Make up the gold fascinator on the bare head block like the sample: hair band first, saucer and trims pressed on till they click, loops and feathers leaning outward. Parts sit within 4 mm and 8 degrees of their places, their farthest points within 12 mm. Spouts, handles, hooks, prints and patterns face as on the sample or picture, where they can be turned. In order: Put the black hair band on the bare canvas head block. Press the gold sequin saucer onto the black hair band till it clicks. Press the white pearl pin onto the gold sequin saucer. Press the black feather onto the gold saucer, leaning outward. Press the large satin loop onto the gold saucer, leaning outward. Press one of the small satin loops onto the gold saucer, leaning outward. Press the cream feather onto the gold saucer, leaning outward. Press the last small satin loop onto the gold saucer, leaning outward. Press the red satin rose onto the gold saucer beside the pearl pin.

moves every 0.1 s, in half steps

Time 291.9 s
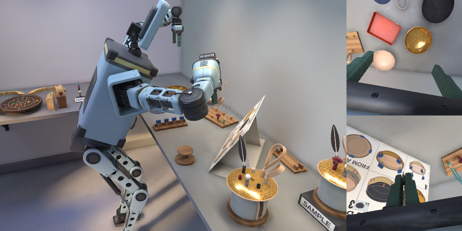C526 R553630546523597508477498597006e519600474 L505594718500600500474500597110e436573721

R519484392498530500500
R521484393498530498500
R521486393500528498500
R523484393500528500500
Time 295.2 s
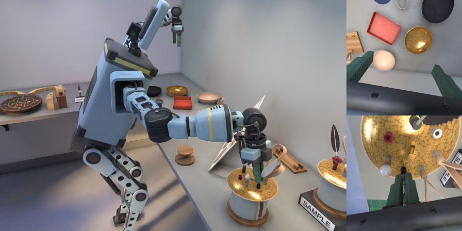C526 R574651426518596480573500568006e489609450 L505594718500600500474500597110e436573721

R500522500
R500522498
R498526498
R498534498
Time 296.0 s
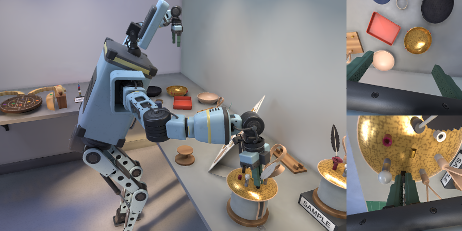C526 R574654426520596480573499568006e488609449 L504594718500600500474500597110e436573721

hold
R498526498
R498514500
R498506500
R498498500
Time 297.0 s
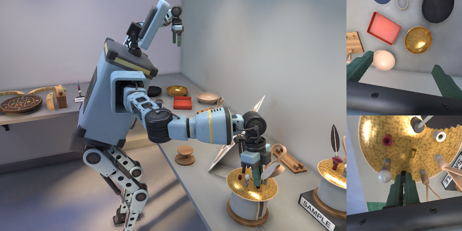C526 R574654426517597481573500568006e489609450 L505594718500600500474500597110e436573721

hold
hold
R500502500
hold
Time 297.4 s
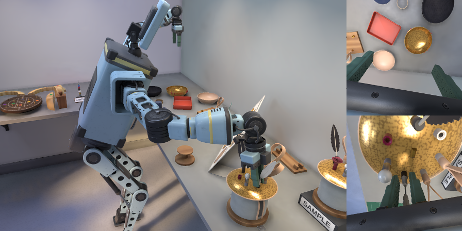C526 R574654426517597481573501568019e489609450 L505594718499600500474500597110e436573721

hold
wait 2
R497488505
R495474509
R492460511
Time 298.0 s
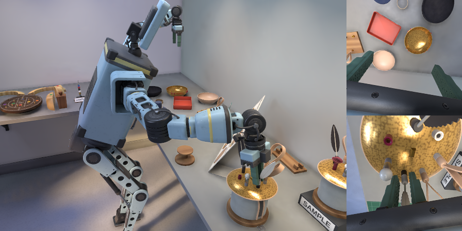C526 R573651427517597481573500568019e488609450 L505594718499600500474500597110e436573721

R490454516
R488444526
R488434538
R491428556498496500500
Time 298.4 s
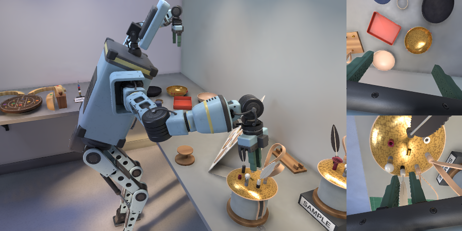C526 R571639432517597481573500568019e488608449 L505594718499600500474500597110e436573721

R493428572498490498500
R498436585498486498500
R503448593498482498500
R508462600498480498500
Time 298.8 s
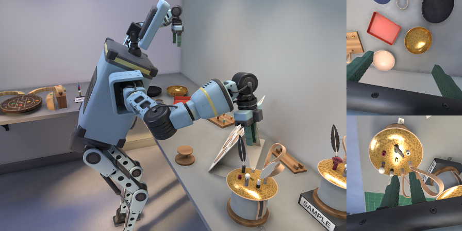C526 R571625450521596481566500575019e490606451 L505594718499600500474500597110e436573721

R511474606498478498500
R513486607498478498500e533492517
R515494607500478498500e535490519
R519500608500478498500e538492522
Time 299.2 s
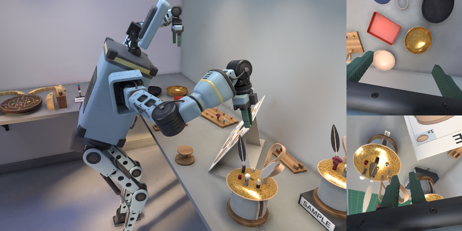C526 R574621474525595483553500585019e497604454 L505594718500600500474500597110e435573721

R519506608499478496500
R519510608499478496500
R519512608499478496500
R517512609500478498500
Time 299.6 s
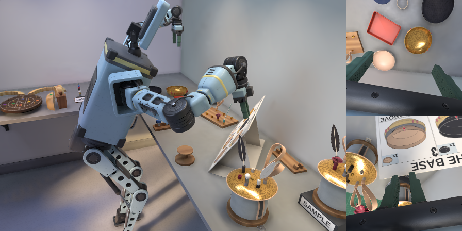C526 R578623497530594487539500592019e507604461 L505594718499600500474500597110e436573721

R513510609500478498500e545496539
R511510610499478496500e543496542
R508510610499478496507e546496549
R506510611499478496500e545496552
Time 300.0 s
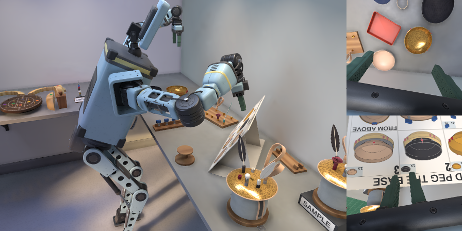C526 R580625521534594492523500597020e517604471 L505594718499600500474500597110e436573721

R503510609499478496500
R499508609499478496500
R495506610501478496500
R491506611501478496500
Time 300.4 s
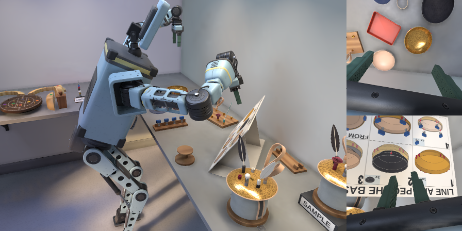C526 R581627543537593496509500600026e526604483 L505594718499600500474500597110e436573721

R487506611501478496500e532494562
R485506610501478496500
R483504608501478496500
R481504608501478496500
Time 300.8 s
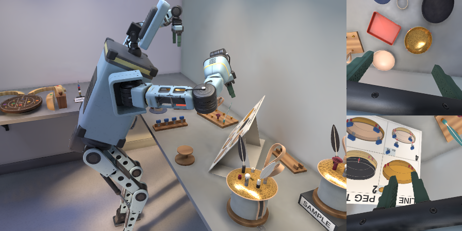C526 R577628570541591505490499600026e533603498 L505594718499600500474500597110e436573721

R479504607501478496500
R475502607501478496500e518494576
R473502608501478496500e514492575
R471502608501478496500e510492577
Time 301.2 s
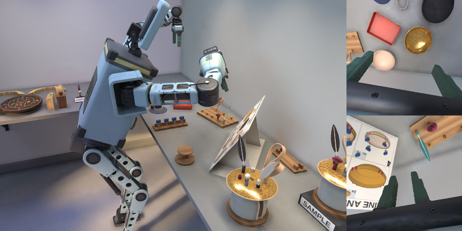C526 R572629594542590512474499597026e537602514 L505594718499600500474500597110e436574721

R470508606502478498500e506500576
R472512606502478498500e502502577
R475520607503478495500e499504579
R479530607503478495500
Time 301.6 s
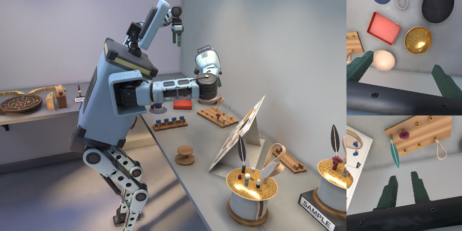C526 R566631617542589520459499591026e537602532 L505594718499600500474500597110e436573721

R484538604504480497500
R491548597502484498500
R498560589502486498500
R507572580502490498500
